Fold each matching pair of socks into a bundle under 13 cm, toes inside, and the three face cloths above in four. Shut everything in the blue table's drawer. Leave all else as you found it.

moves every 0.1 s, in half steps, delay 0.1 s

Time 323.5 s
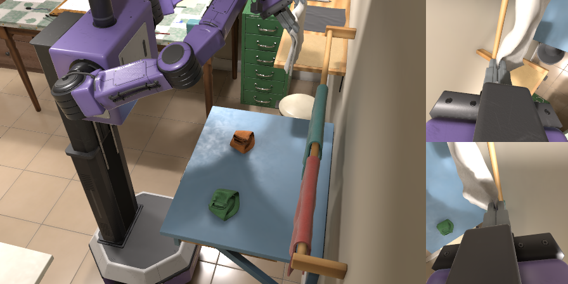C544 R555646511559579484576439479005e477637458 L567646554561578483425563520005e496649624

L494498500
hold
R500500500
hold
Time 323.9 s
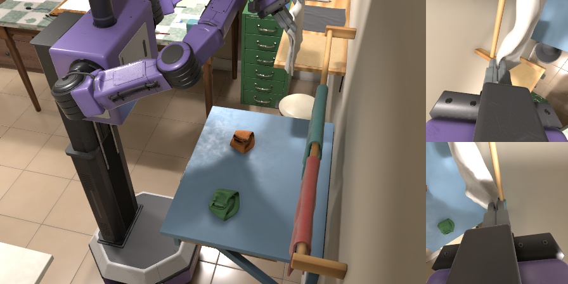C544 R554646511559579484576439478005e477637457 L566646554559579483424561521005e496648624

hold
hold
hold
hold
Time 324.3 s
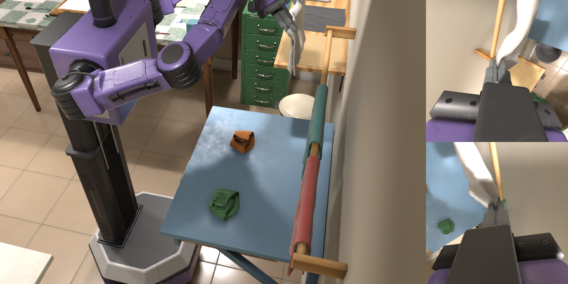C544 R553646511559579484576439478005e477636457 L565646554559579483424562521005e496648624

hold
hold
hold
hold
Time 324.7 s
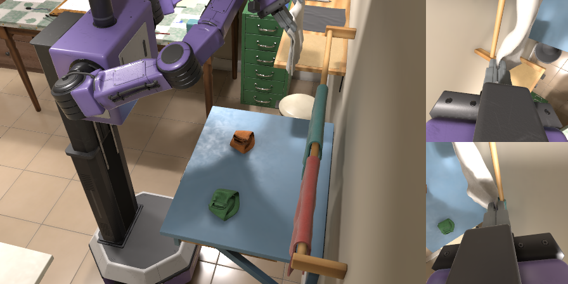C544 R553646511559579484576439478005e477636457 L565646554559579483424562521005e496648624

hold
hold
hold
hold
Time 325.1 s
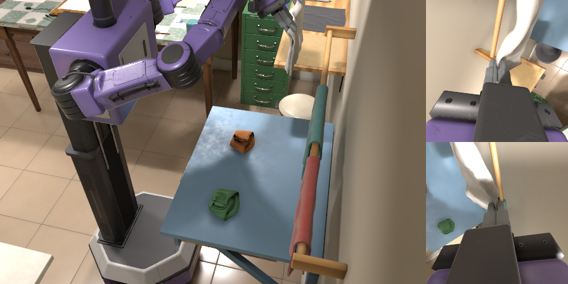C544 R553646511559579484576439478005e477636457 L565646554559579483424562521005e496648624

hold
hold
hold
hold
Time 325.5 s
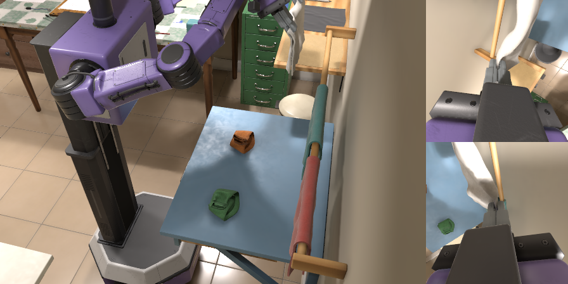C544 R553646511559579484576439478005e477636457 L565646554559579483424562521005e496648624

hold
hold
hold
hold
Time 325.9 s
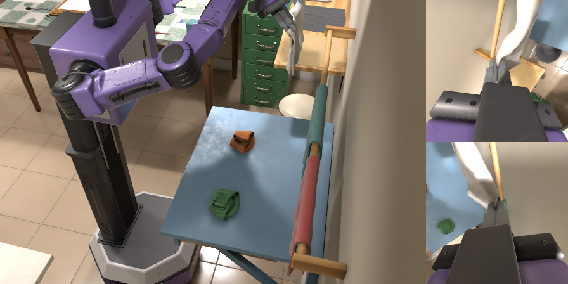C544 R553646511559579484576439478005e477636457 L565646554559579483424562521005e496648624

hold
hold
hold
hold
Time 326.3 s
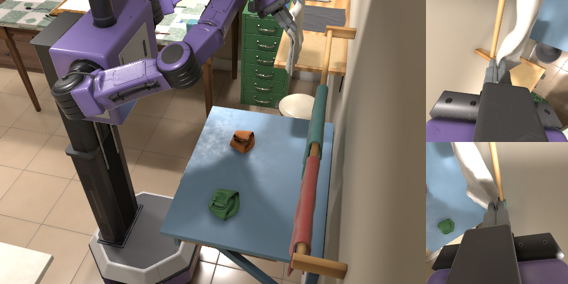C544 R553646511559579484576439478005e477636457 L565646554559579483424562521005e496648624

hold
hold
hold
R499518498e505516495 L499518498
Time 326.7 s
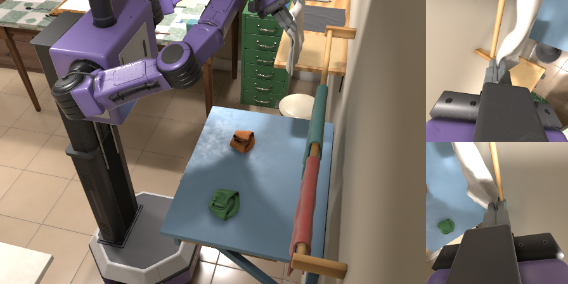C544 R553646511559579484576439478005e477636457 L565646554559579483424562521005e496648624

R501538496e506526486 L501538498
R502556493e509536481 L503558495502500501500
R504564493501500502500e509538481 L505564495
R502570493 L502572493501500504500
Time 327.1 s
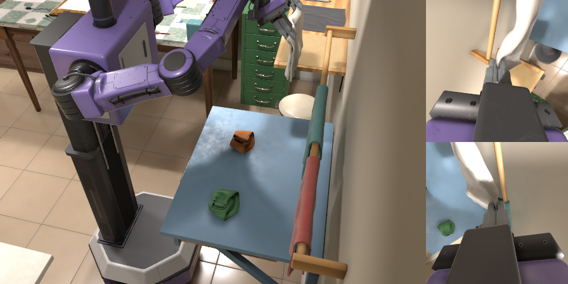C544 R554653510559579484576439478005e478640455 L566653554559579484424561521005e496650625

R502576493 L502576493
R502580491501500502500e504542476 L500580494e495530512
R502582491e505546480 L502580493501500502500e493530512
R504584491e502546479 L502584493e496532509
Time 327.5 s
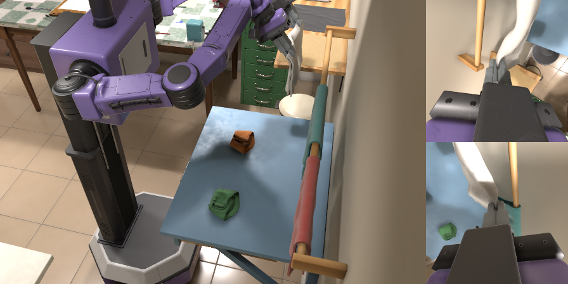C544 R554667509558580484577440478005e479647451 L566667553558580484423560521005e494654627

R504584493501500502500e501544481 L504584493
R504584493e500546484 L505584495501500502500
R504582493501500502500e501544487 L505582495
R505580495501500502500e500540492 L505580495501500502500e497512503
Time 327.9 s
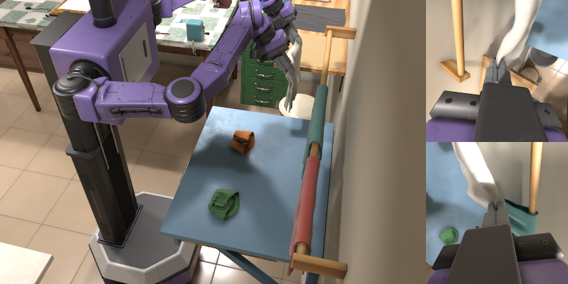C544 R555682507557580484577441478005e479655447 L567682551557580484422559521005e493660629

R509576495501500502500e498534494 L507576496501500502500e499518498
R511574495e500534500 L511572495
R515570494501500502500e498532499 L513570496501500502500
R519568493e499532504 L519568495501500502500
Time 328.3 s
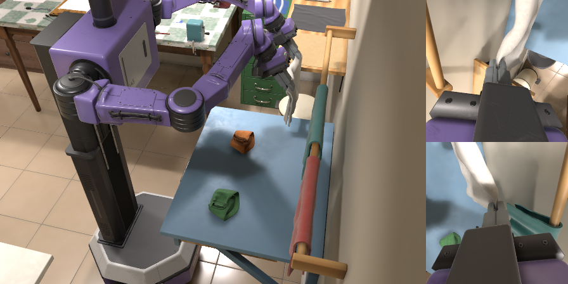C544 R557696507557581484578441478005e479662446 L569696550556581484422559521005e493664629

R523566494e497530505 L523568494
R527566492501500502500e499528513 L527566492
R531564491e497530513 L528564490501500502500
R533564491 L533562491
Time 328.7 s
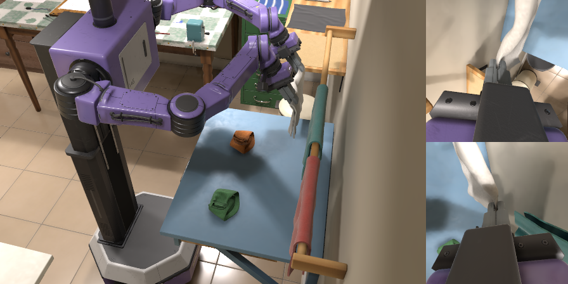C544 R561708505555582484579443478005e479668448 L573708549556582485421558521005e494668627

R533562491 L535562490
R535558490 L535558490
R535554490 L533556491
R536552488 L535552490
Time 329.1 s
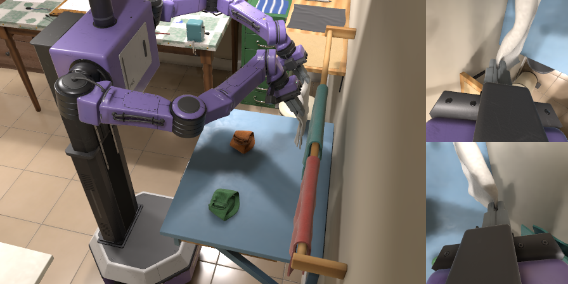C544 R567719504555582484579443478005e479672451 L580719547555582485421557521005e497671622

R539550489e498520532 L539548489e516526467
R540546489 L542546486
R540544489 L542546488
R535540490 L537540490
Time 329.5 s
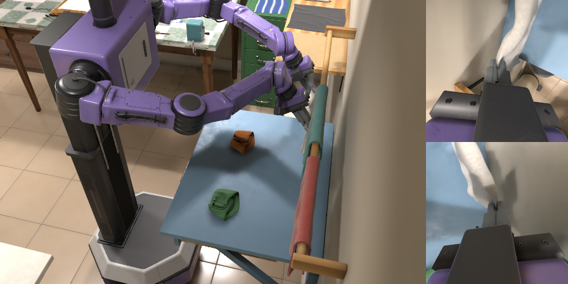C544 R575729502555582484579443478005e479675457 L587728545555582485421557522005e500676617

R525536493 L525536493
R510530497500498500500 L508530498
R496526501 L494526502
R481524505501500502500 L481522505501500502500
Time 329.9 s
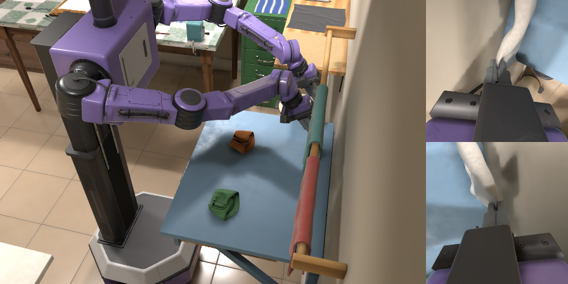C544 R579735500555582485579443478005e478676464 L591735544555582485421557521005e502678612

R473522508 L473522508
R467522509501500504500 L469522509
R467522509e495520474 L465524510501500504500e482510517
R465526510501500504500 L465526508
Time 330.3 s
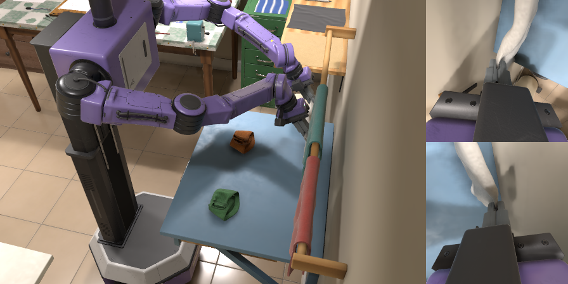C544 R574739502554583485580444478005e478678461 L586739546555582485420557522005e501679615

R465530510 L465530508501500504500
R463532510 L465532510
R463536508501500504500 L461534511501500504500
R461536509 L461536511
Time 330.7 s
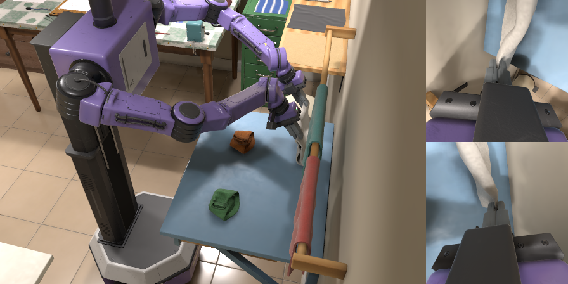C544 R568745504553583485580445478005e477682458 L580744547553583486419555522005e498681618

R461536509501500504500 L461536511501500504500
R461536511501500504500e490524488 L461536511501500504500
R463534510 L461536511501500504500
R465532510501500504500 L465534510501500504500
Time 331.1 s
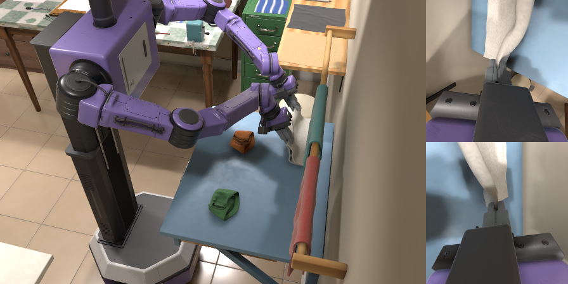C544 R561751506552584486581447477005e475685455 L573751549552585486418553522005e496681621

R465532510501500504500 L467532509501500504500
R467532509501500504500 L467532509501500504500
R467532509501500504500 L467530509501500504500
R469530509501500504500 L469530509501500504500
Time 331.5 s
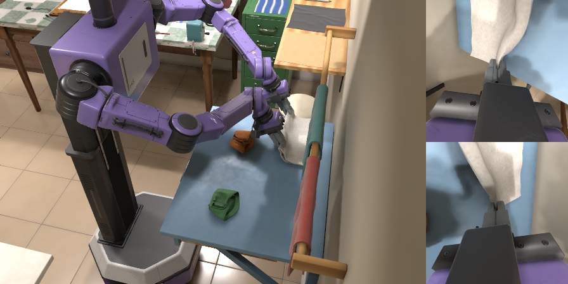C544 R555757507550585486582448477005e474688453 L567757551550586487417552522005e493682623

R469528509501500504500 L469528507501500504500e486510510
R471528508501500504500e491518498 L471528508
R473526508e491518498 L471526508501500502500
R473524508e491518498 L473524508
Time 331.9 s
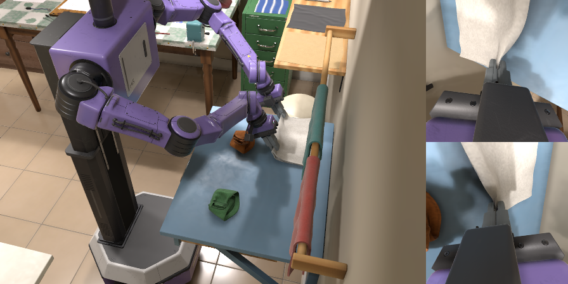C544 R549762509548587487583450477005e473691453 L562762553549586487417550523005e491684625

R473522508 L473524508
R473522506 L475522507
R475520507 L474520505
R479518506 L476518505
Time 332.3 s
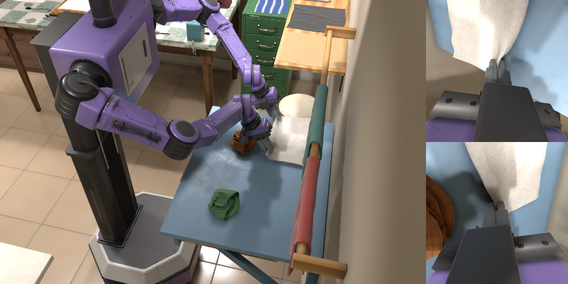C544 R545766510548587487583450477005e471693452 L557766554548587487417550523005e489685626

R483514505 L481514505
R488510503
R494504502
hold
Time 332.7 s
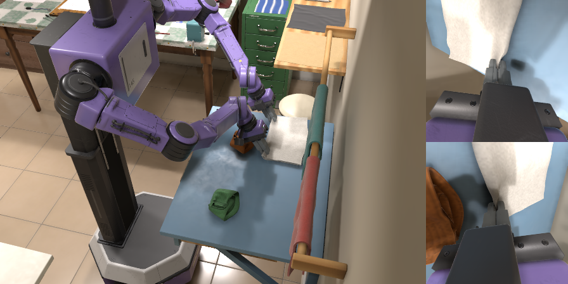C544 R542768511548587487583450477005e471694452 L554768555549586487417551523005e488685627

hold
hold
R496500501502500508510 L494502502503500510510
R490498503504500515517 L490500503505500517517
R488496503506500521500 L488496503506500521500
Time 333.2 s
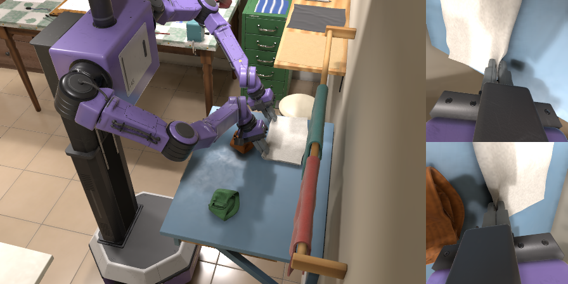C544 R541769511547587487584451477011e471694452 L553768555547587487416549523016e488685627

R485496504506500521500 L485496504506500521500
R483494505505500519500e498502501 L483494505505500517500
R479494506504500515500 L478494504504500515500
R476498505504500515500 L476496505504500515500
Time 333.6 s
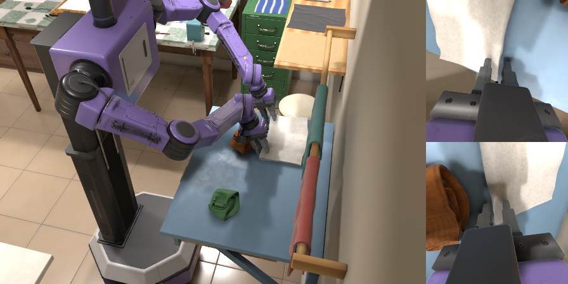C544 R539768512536593490589463475022e471694452 L551768556536593490411538524022e490683626

R477498506504500513500 L478496504504500513500
R485498504 L485498504503500510500
R492498502501500504500
hold
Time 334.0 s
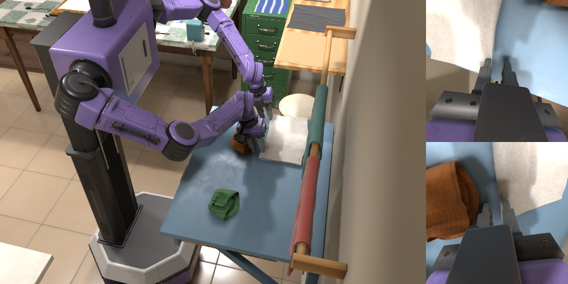C544 R535767513529596492592470475022e471694452 L547767556529595492408530525022e490682626

hold
hold
R499486498 L500484500501496502500
R499470498 L499470498501490502500e499494504
R497454497 L498454499501484504500e499492504
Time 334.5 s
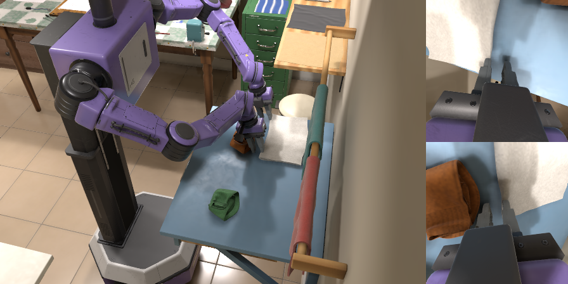C544 R535767513528596492592471474022e471694451 L547767557528596493407529525022e490682626

R496448495 L495450497502482506500
R496446495e505484482 L497450497502480506500
R495448491e503486481 L498456494500480506500
R492450486e501486475 L500464492500476508500
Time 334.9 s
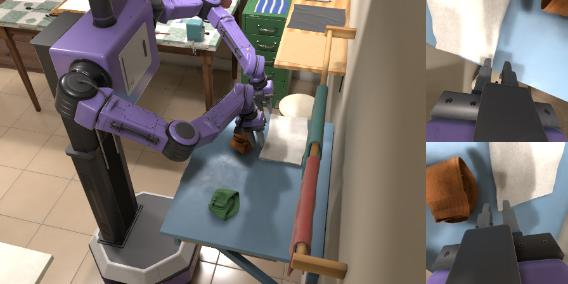C544 R534758512528596493592471474022e472690448 L546758556526597496405526515022e491680627

R489452476e500482465 L501470487500474508500
R483454461499500498500e497480451 L503478481500472508500
R479454448499500496503e489482439 L505480474498470509504
R471454433498500494500e481480426 L507480465496468509500
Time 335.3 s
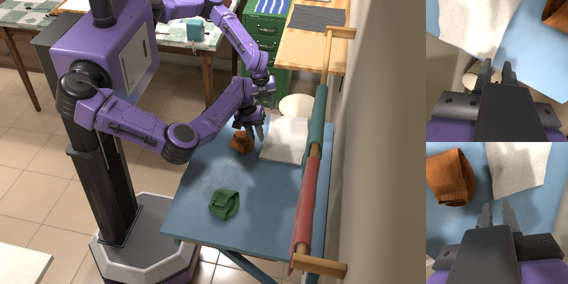C544 R533749508529595492592470474022e472687441 L547752554522598499402522500022e493679625

R468456424498500494500e473480418 L507480459496466509506
R466456414496500495500e465478412 L510482454494464508500
R464458408496502495500e457480412 L511484449494462508503
R463458405496502493500e450476412 L512486447493460506500
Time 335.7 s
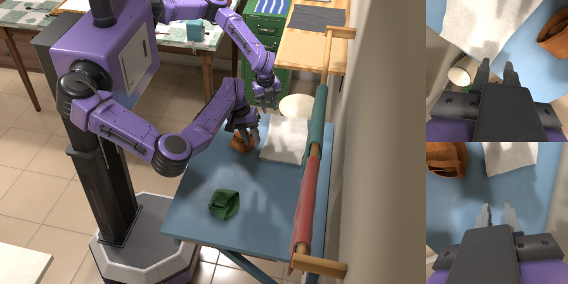C544 R527741495533594492591466475025e468684427 L548749547516599501404516479028e498679618

R463458404498500492503e443474414 L512488445493460506500
R464458408498500492500e440474421 L509490443493462506500
R467458414498500494500e439476430 L509490443493462504504
R472460423496500495500e444474441 L510494445493464504500
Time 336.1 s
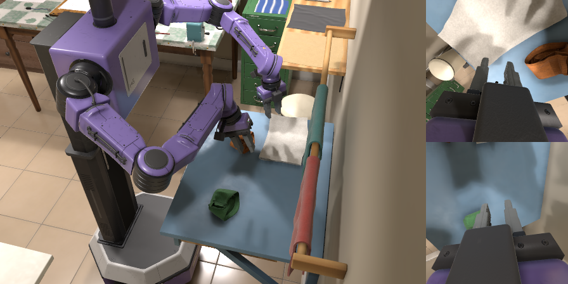C544 R521733478537592490589461475028e458680411 L550747538511599500411510455031e503680610

R477460432496500495503e447478451 L510496447494464502500
R481460441496500495500 L509500450496464501500
R487460447 L506506448496464501500
R492458450499500496500 L507514444496464501500
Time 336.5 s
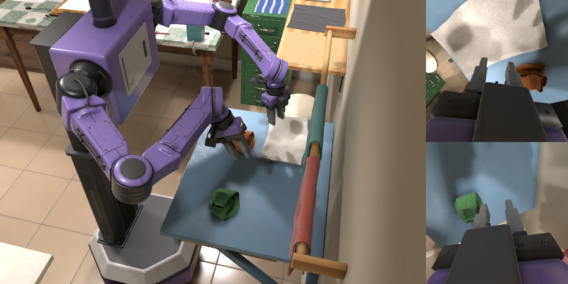C544 R516726466541591489587458476031e448676401 L552746528510600499424507436035e506680601

R495456452498502494500 L507520442496462501504
R497456453498500494500 L508526440498462499500e507516438
R500458454498500494503 L506530440498462499500e504520434
R501458458499500496500 L505534438498464499500
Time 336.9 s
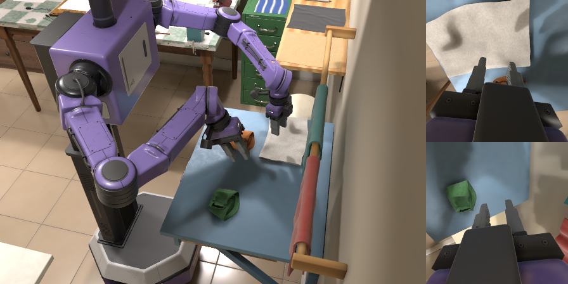C544 R515718457544589488586455476031e441671396 L553749518509600500441505419039e509681591

R501460460499500496500 L506534440498466499500
R502462464499502496500 L506534446498468499500
R503466468499500496500e479490491 L505530451498470499503
R503472472497500497500e484496494 L503526458498474499500
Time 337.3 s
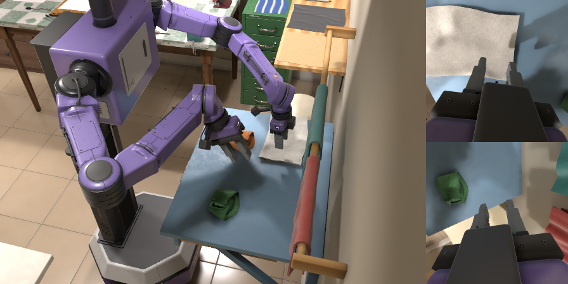C544 R515711449546588488584452476034e435667393 L554756507509600501460504408039e509684578

R502478477 L503522466498480499500
R501486487499500498500 L503514481
L502506491
R500498500 L499500498500498500500
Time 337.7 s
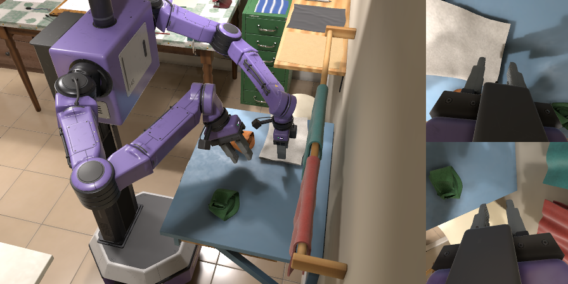C544 R516706445548587487584451477034e432666392 L555760500509600501473503404042e508685570

hold
hold
hold
hold
L501508502502500499500
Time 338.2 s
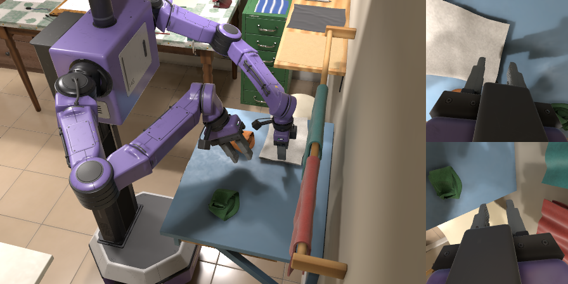C544 R516706445548587487584450477034e432666392 L555760500509600501474503404042e508685570

L499518502504500501497
L497528503507500502500
L495530504507500502500e492518477
L497530503507500502500
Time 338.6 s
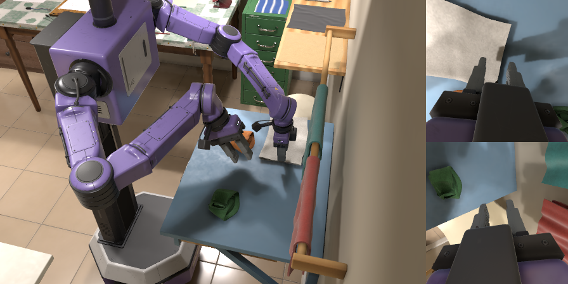C544 R516706445548587487584450477034e432666392 L555762501509600503474505404039e507686568

L497528503
L498524501502500501500
L500520500
L500516500
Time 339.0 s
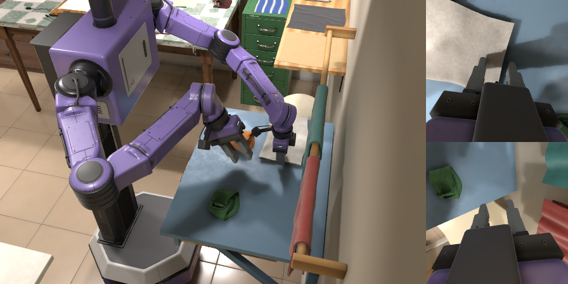C544 R516706445548587487584450477034e432666392 L554768501507600506474508404039e506689565

L501512502
hold
L500504500
L500504500
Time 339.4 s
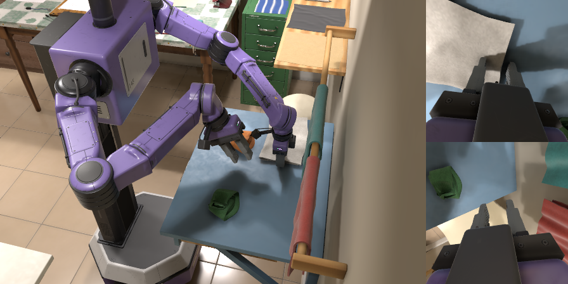C544 R516706445548587487584450477034e432666392 L554770501507600507474508404039e505689563

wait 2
L501504502500500500494
L502504506500500500488
L502502506498500501500
L502504508498500501494
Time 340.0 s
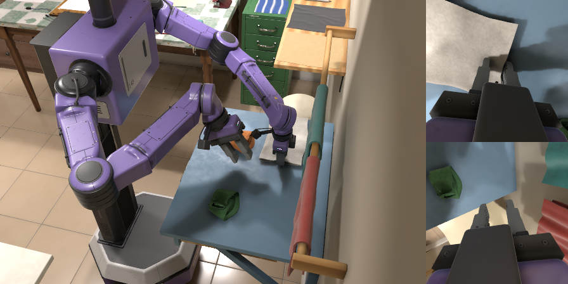C544 R516706445548587487584450477034e432666392 L554770501507599507474509404027e505689563

L502504508498500501500
L500504508498500501494
L501504510
L502504508498500501494
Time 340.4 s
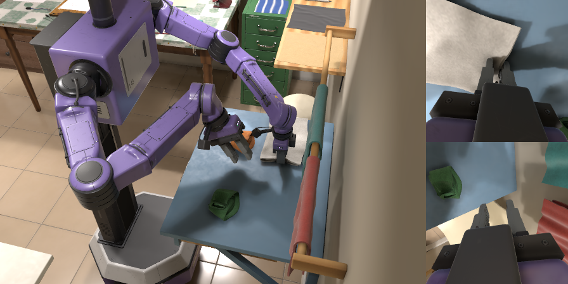C544 R516706445548587487584450477034e432666392 L555769502507600506474508404016e506689565

L503504510
L503504510498500501495
L503504510
L502504508498500501495
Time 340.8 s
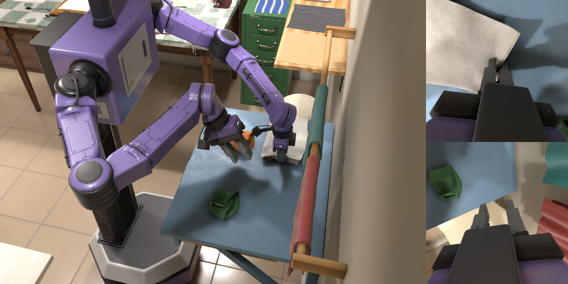C544 R516706445548587487584450477034e432666392 L555769503507600505474506404010e506689567

L502504508499500502495
L502504508
L502504508
L502504506500500500500
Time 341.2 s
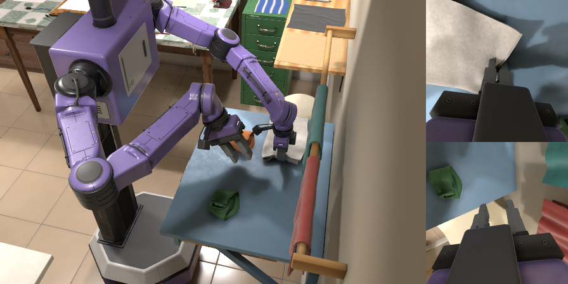C544 R516706445548587487584450477034e432666392 L555769504506600504474505404009e506689568

hold
hold
hold
L501494504498500501500
